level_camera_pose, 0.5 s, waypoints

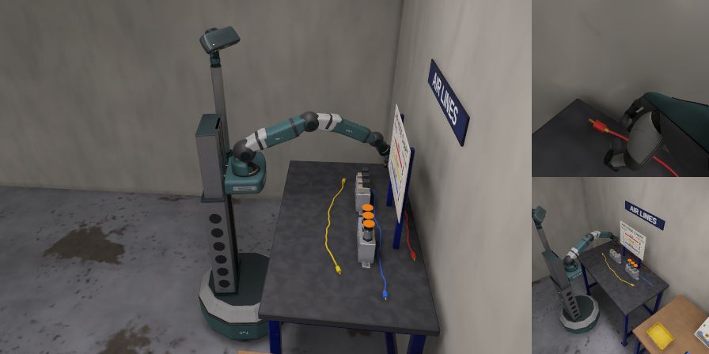R 622 1147 1867, 5 97 23, 98 0 -20, 18, tips 17 24 106, 17 70 108, 6 44 74. Base. Camera 1190, -3 53 85, 100 5 0
R656787717505597523598500480018t500500500i500500500m500500500 B500500500

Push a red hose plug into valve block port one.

R658787718505597525598500479018
